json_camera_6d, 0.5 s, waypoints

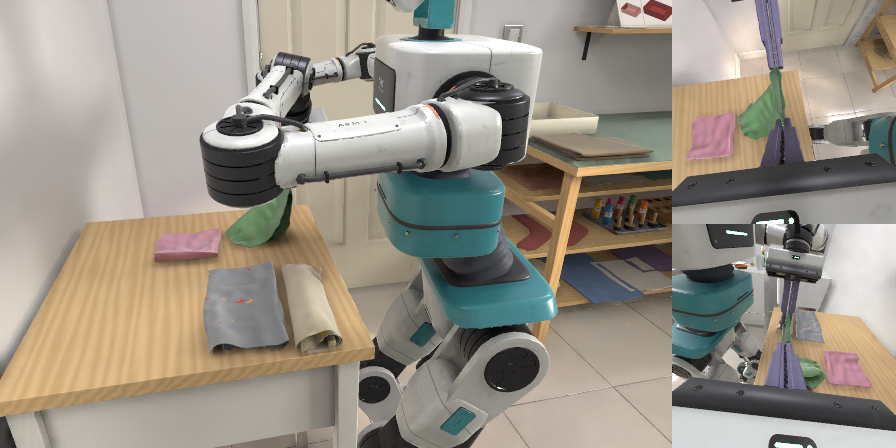R -119 -157 1085, 21 76 -62, -98 12 -19, 2. L -93 -89 994, -9 58 81, 97 -12 19, 3. Base. Camera 1270, 0 -91 -41
{"right": {"position": [-0.119, -0.157, 1.085], "rotation": [0.068, -0.645, -0.761, -0.976, 0.116, -0.186], "gripper": 0.002}, "left": {"position": [-0.093, -0.089, 0.994], "rotation": [-0.210, -0.806, 0.554, 0.974, -0.122, 0.192], "gripper": 0.003}, "base": [0.000, 0.000, 0.000]}

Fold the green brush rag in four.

{"right": {"position": [-0.097, -0.125, 1.108], "rotation": [-0.002, -0.626, -0.780, -0.969, 0.194, -0.154], "gripper": 0.000}, "left": {"position": [-0.067, -0.054, 1.013], "rotation": [-0.247, -0.797, 0.552, 0.969, -0.192, 0.157], "gripper": 0.005}, "base": [0.000, 0.000, 0.000]}
